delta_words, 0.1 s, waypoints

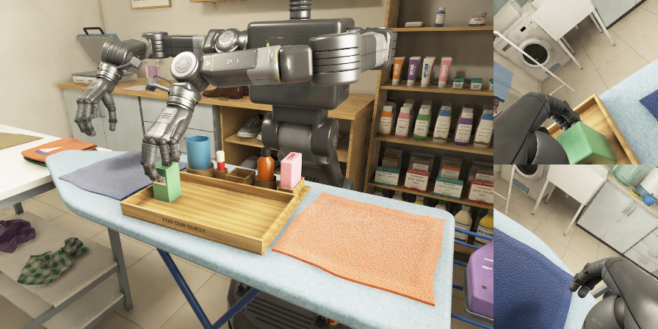R -411 246 900, 5 99 -9, -55 -5 -84, 51, tips 15 14 124, 24 79 125, 7 80 125, -10 40 66, -22 39 60. L -183 278 662, 0 100 0, 45 0 89, 40, tips 15 -18 124, 24 -73 126, 6 -72 125, -10 -40 64, -21 -40 58. Base. Camera 1234, -1 37 93, 100 2 0

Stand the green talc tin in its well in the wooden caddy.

R right 0 close 1t500500500i500500500m500500500r500500499l501499500 L left 1 up 7 tipaway 0 close 15t501484498i499506499m500507498r500500497l501500498 B500500500
